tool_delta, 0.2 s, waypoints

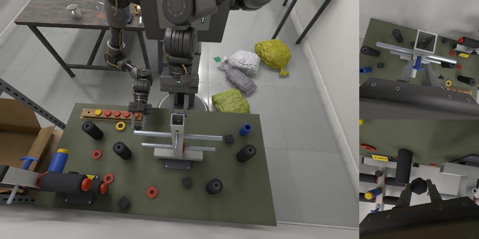R -208 770 350, -7 34 -94, 94 35 5, 38. L -3 486 283, -3 87 -49, -100 0 7, 32. Base. Camera 884, 0 89 45, 100 0 0

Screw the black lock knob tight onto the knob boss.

R470566512508484484490 L500500500 B500500500
